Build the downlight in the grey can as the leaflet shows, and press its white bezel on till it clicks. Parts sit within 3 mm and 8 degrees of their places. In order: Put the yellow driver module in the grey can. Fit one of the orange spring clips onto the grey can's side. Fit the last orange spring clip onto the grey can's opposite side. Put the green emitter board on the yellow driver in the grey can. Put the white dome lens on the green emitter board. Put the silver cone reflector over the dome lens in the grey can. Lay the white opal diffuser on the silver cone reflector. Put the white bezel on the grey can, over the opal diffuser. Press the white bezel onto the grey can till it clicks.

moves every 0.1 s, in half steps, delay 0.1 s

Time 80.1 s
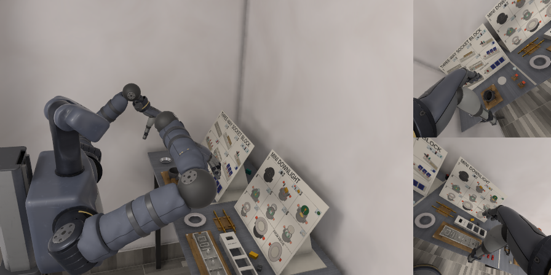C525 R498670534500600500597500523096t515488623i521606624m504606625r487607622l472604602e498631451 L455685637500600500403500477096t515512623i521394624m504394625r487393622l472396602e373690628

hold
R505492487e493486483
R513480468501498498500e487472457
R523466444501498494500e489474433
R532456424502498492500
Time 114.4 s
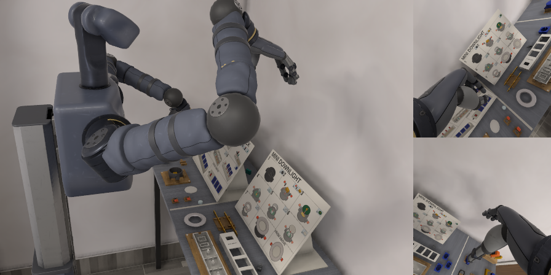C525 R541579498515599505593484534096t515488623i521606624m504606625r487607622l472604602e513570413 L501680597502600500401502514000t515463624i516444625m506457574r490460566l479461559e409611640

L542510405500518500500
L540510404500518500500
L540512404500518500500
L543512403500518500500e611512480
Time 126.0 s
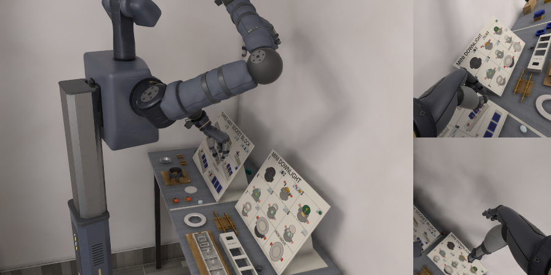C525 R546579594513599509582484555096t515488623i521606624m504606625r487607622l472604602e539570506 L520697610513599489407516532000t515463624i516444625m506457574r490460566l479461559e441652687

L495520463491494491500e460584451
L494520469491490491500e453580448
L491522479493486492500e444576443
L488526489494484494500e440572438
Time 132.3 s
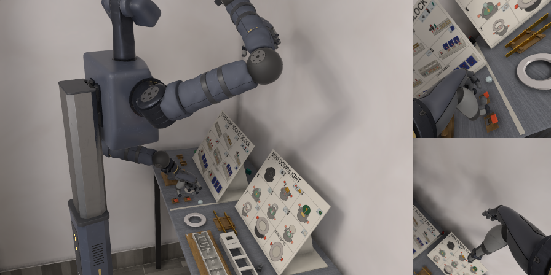C525 R546579594513599509582484555096t515488623i521606624m504606625r487607622l472604602e539570506 L489748616506600502405506471011t517472607i518434607m506457574r490460567l479461560e385687626

L501514503
hold
hold
Lt500499500
Lt500495500i500505501
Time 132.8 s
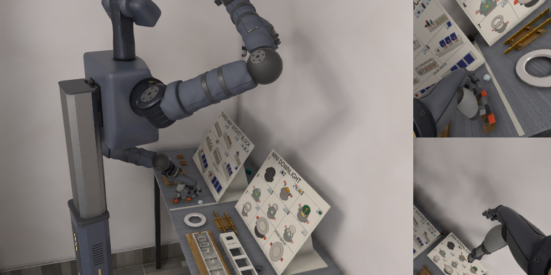C525 R546579594513599509582484555096t515488623i521606624m504606625r487607622l472604602e539570506 L489750616506600502405507471011t517472607i518434607m506457574r490460567l479461560e385687626

hold
Li501505500
Lt500498500i501506500
Lt500501500i501506500
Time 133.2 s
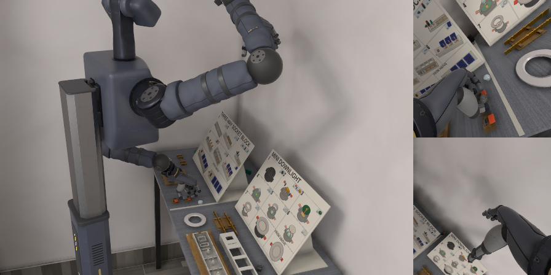C525 R546579594513599509582484555096t515488623i521606624m504606625r487607622l472604602e539570506 L489750616506600502405507471004t517467607i518439608m506457574r490460567l479461560e385687626

Lt500504500i500506500
Lt500501499i500501499l500500499
Lt500497498i500502497m500500499r500500498l500500498
Lt501493497i501504496m500500497r500500497l501500497
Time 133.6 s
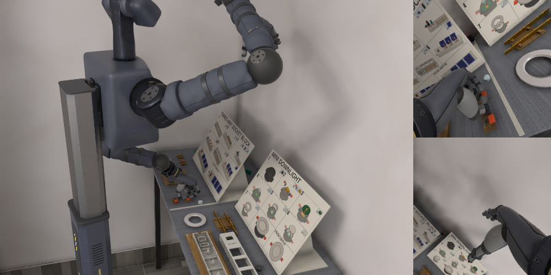C525 R546579594513599509582484555096t515488623i521606624m504606625r487607622l472604602e539570506 L489750616506600502405506471004t517469606i519444608m506457574r490460566l478461559e385687626

Li501506497r500500497
L500498500t500495498m500500497r500500497l501499497
L500496500m500500497r500500497
L500488500m500500497r500500497l501500498
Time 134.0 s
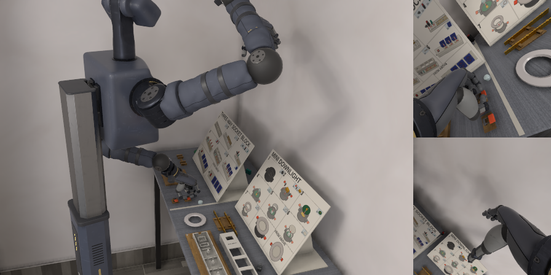C525 R546579594513599509582484555096t515488623i521606624m504606625r487607622l472604602e539570506 L489749616506600502405506471003t518467607i518443609m506456570r490460562l479460556e385687626

L500480500m500500497r500500497l500500498
L500474500
L501470498m500500497r500499497l500500498
L500472500
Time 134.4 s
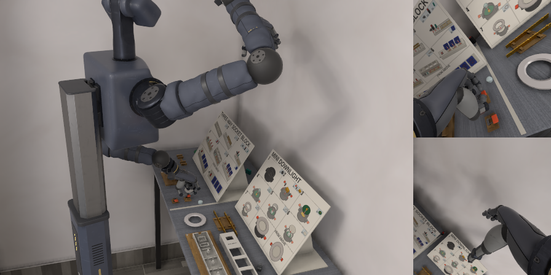C525 R546579594513599509582484555096t515488623i521606624m504606625r487607622l472604602e539570506 L489745616506600502405507471003t518467607i518443609m506456567r490460559l479460554e385686627

L500476500m500500497r500499498l500499498
L500486500
hold
Lm500499498r499499499l500499499
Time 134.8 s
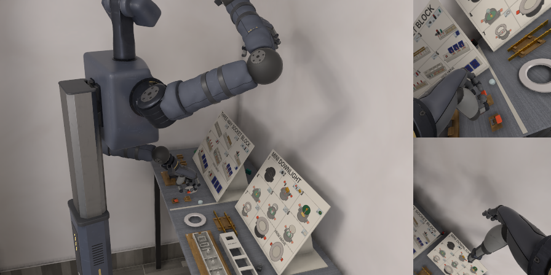C525 R546579594513599509582484555096t515488623i521606624m504606625r487607622l472604602e539570506 L489741616506600502405506471003t518467607i518443609m507456563r490459557l478459551e384686627

hold
L500498500
L499484502500502500500m500499500r500498499
L497464505500508500500
L493458517501526498500e493488576
L487468529501550498500
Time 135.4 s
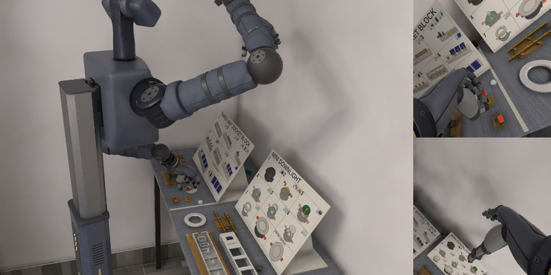C525 R546579594513599509582484555096t515488623i521606624m504606625r487607622l472604602e539570506 L489736617507600501403507475004t518467607i518443609m507455563r490457556l478458551e383685634

L484482539499564497500
L483490541499568497500
L484494539498568499500
L484496539496568498500
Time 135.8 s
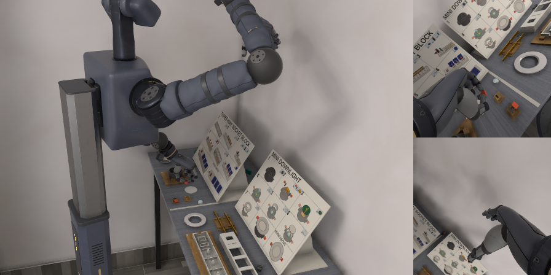C525 R546579595513599509582484555096t515488623i521606624m504606625r487607622l472604602e539570506 L485732624509600499402509520004t518467607i518443609m507455563r490457556l478458551e386674666

L484498539496566498500
L484498539498562499500
L486498538498558499500
L488500539497554501500e549438556
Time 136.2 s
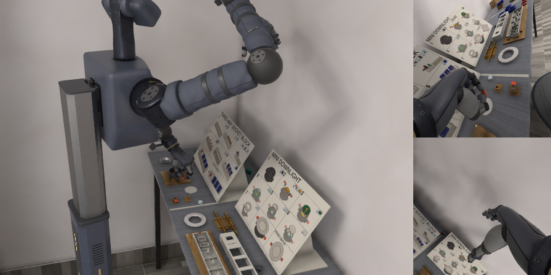C525 R546579594513599509582484555096t515488623i521606624m504606625r487607622l472604602e539570506 L482732632508600494422510562004t518467607i518443609m507455563r490457556l478458551e398656689

L489500537497554501500e538460534
L487500536496558498500
L487498536496564498500
L487498536496568500500
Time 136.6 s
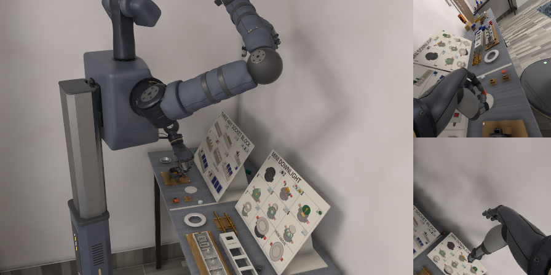C525 R546579594513599509582484555096t515488623i521606624m504606625r487607622l472604602e539570506 L479732640505599490454511588004t518467607i518443609m507455563r490457556l478458551e405651694

L486498538496568500500
L486500538496568500500
L486502538497568501500
L486502538499568502500t499495496
